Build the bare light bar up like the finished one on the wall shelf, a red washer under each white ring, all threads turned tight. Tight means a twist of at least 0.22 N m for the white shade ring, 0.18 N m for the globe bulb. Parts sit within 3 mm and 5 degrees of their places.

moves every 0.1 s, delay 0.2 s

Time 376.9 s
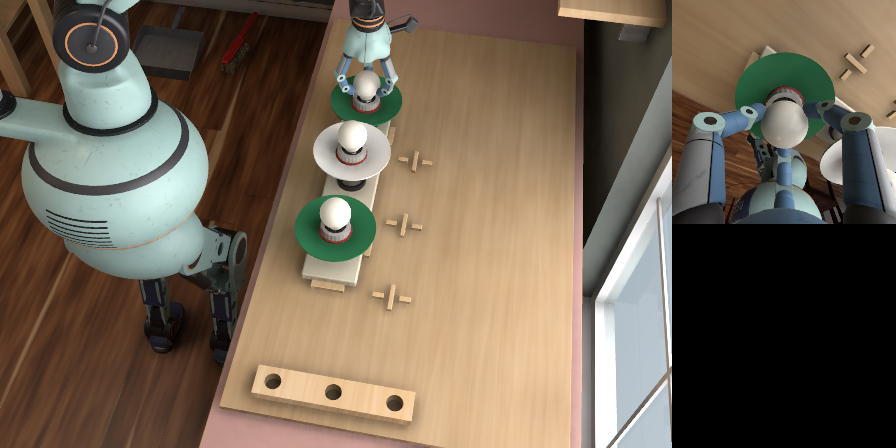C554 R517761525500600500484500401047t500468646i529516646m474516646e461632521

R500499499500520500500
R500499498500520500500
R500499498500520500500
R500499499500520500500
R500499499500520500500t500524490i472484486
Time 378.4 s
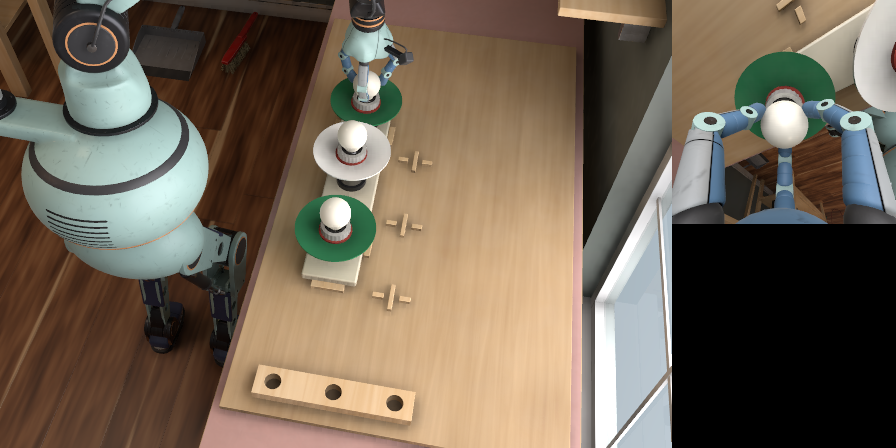C554 R517762525500600500405500469047t500468646i529515646m474517646e461632521

hold
hold
hold
Ri469488486m525481486
R500500500500500500500
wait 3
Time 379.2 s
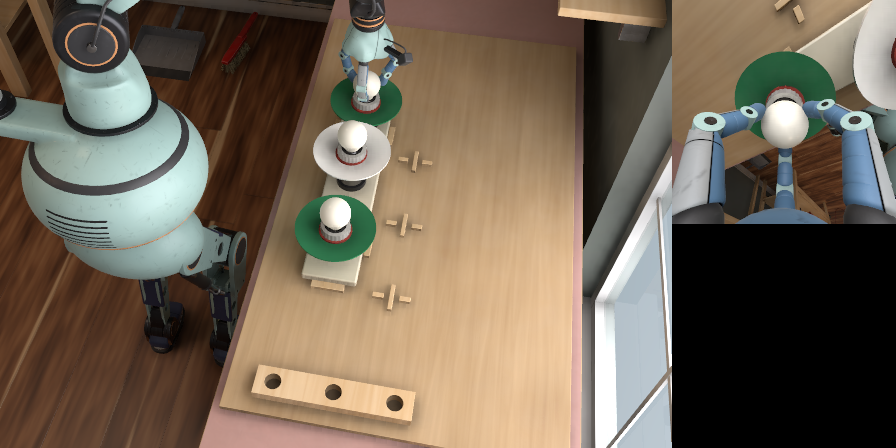C554 R517762526500600500405500469047t500469646i529515646m475517646e461632521

hold
Rt500513496i483493495m513489495
Rt500501500i499500500m501500500
Rt500498500i502501500m498501500
Rt500496500i503502500m497502500
Rt500493500i505504500m493503500
Rt500493500i505504500m492503500
Rt500496500i502503500m494501500
hold
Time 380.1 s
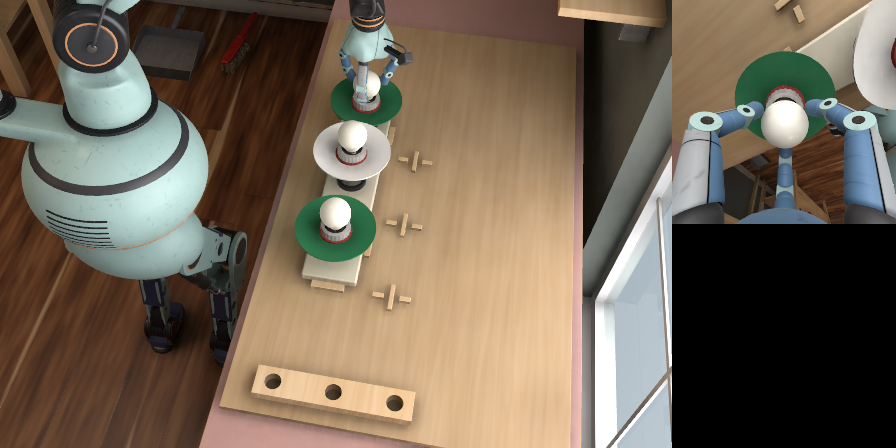C554 R517762526500600500405500470056t500464646i533517646m471519646e461632521

R500497500t500489500i509506500m490505500
R500490499t500482500i515509500m485509500
R498481499
R495471501
R487464503i503502500
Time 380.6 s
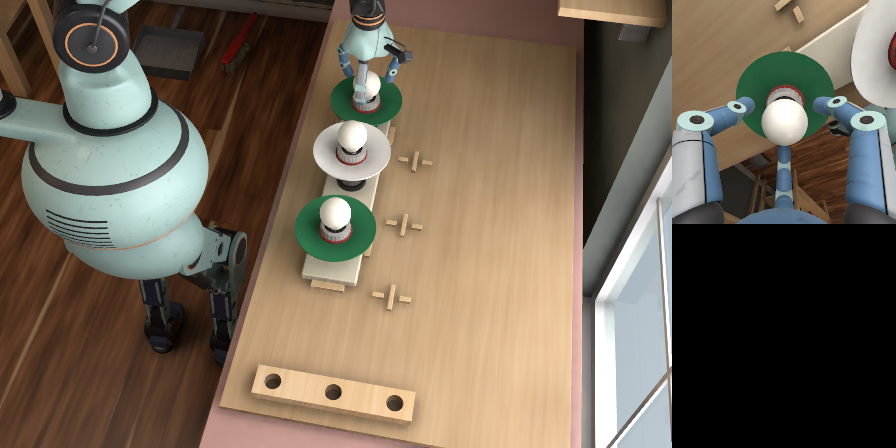C554 R517761526500600500405500470075t500454646i539523646m461523646e460631521

R475463505
R469466506m499500500
R469474506
R476484505
R485491503
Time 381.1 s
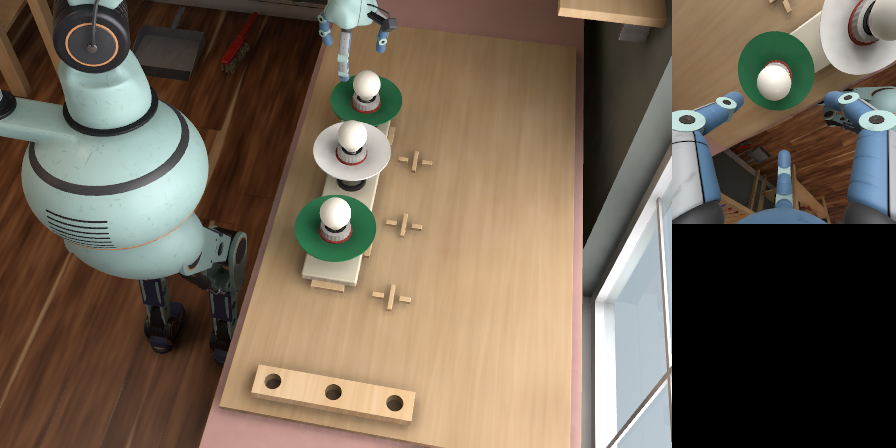C554 R507742527501600500405501470099t500442646i550529647m450529646e444620519

R492495501
hold
hold
hold
hold
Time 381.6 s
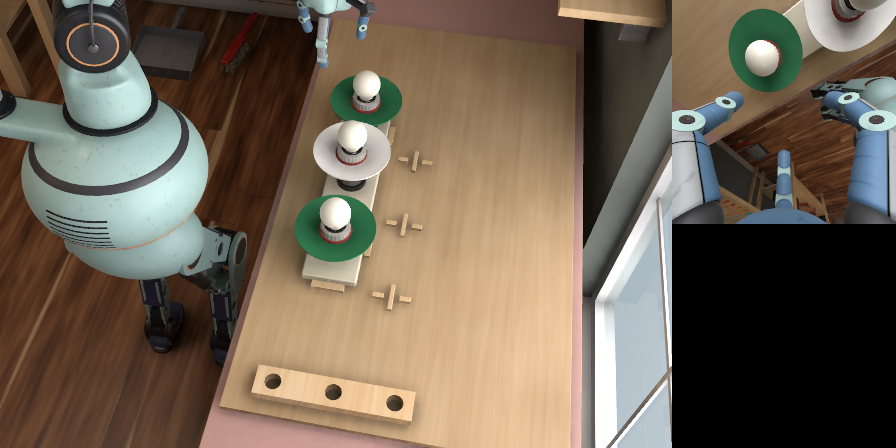C554 R500737529500600500405500470100t500442646i550529647m450529646e435617519

hold
hold
hold
hold
hold
